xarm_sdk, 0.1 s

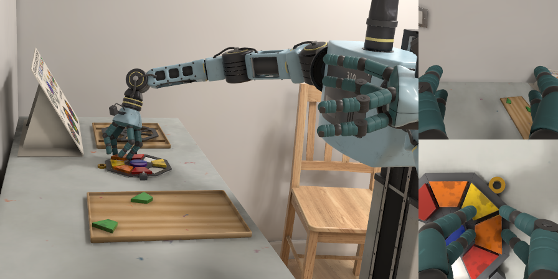R 548 -513 35, 26 27 -93, 71 -71 0, 27, tips 19 -22 130, 19 21 130, -19 26 131, -19 -26 131. L 371 424 427, 89 -46 -7, -41 -85 34, 112, tips 19 66 131, 19 -66 131, -19 -66 131, -19 66 131. Base. Camera 748 1158 585, -26 -92 -28, -97 25 7
right.set_servo_cartesian([548.0, -513.4, 34.6, -179.8, -22.2, 44.9])
right.set_gripper_position(208)
right.move_thumb(18.5, -22.1, 130.3)
right.move_index(18.6, 21.4, 130.1)
right.move_middle(-18.6, 25.6, 130.8)
right.move_ring(-18.6, -25.5, 131.0)
left.set_servo_cartesian([371.2, 423.9, 426.9, 101.9, -69.6, 51.7])
left.set_gripper_position(850)
left.move_thumb(18.6, 66.1, 131.0)
left.move_index(18.6, -66.1, 131.0)
left.move_middle(-18.6, -66.1, 131.0)
left.move_ring(-18.6, 66.2, 131.0)
base.move(0.0, 0.0, 0.0)

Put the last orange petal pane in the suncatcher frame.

right.set_servo_cartesian([547.8, -513.0, 28.8, -179.8, -22.2, 44.9])
right.set_gripper_position(265)
right.move_thumb(18.5, -27.1, 131.3)
right.move_index(18.6, 26.4, 131.1)
right.move_middle(-18.6, 26.6, 130.8)
right.move_ring(-18.6, -26.5, 131.0)
left.set_servo_cartesian([370.9, 423.8, 427.0, 101.7, -69.6, 51.9])
base.move(0.0, -0.1, 0.0)
